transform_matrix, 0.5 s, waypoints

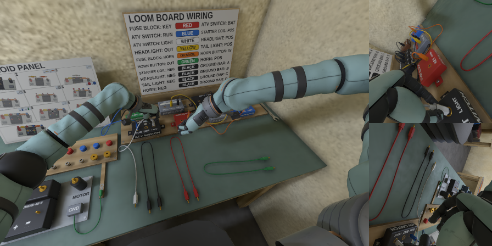R 444 -124 167, 71 27 -65, -54 80 -27, 12, tips 14 22 90, 14 57 91, 6 37 62. L 569 -23 71, 11 1 -99, -17 99 -1, 1, tips 13 -30 104, 14 -48 105, 6 -38 53. Base. Head -16 43. Camera 118 -24 545, 64 -20 -74, -27 -96 2
right matrix: -0.449 -0.545 0.708 0.444 -0.544 0.795 0.267 -0.124 -0.709 -0.265 -0.654 0.167; gripper: 0.012; thumb: 0.014 0.022 0.090; index: 0.014 0.057 0.091; middle: 0.006 0.037 0.062
left matrix: -0.979 -0.172 0.112 0.569 -0.172 0.985 0.012 -0.023 -0.112 -0.008 -0.994 0.071; gripper: 0.001; thumb: 0.013 -0.030 0.104; index: 0.014 -0.048 0.105; middle: 0.006 -0.038 0.053
base: 0.000 0.000 0.000
head: -0.279 0.751

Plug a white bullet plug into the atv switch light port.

right matrix: -0.450 -0.545 0.708 0.444 -0.544 0.795 0.267 -0.124 -0.708 -0.265 -0.654 0.167; thumb: 0.015 0.022 0.090; index: 0.014 0.057 0.092
left matrix: -0.979 -0.172 0.110 0.570 -0.171 0.985 0.015 -0.022 -0.111 -0.004 -0.994 0.055; gripper: 0.000; thumb: 0.016 -0.059 0.088; index: 0.019 -0.019 0.088; middle: 0.006 -0.038 0.054
head: -0.282 0.751
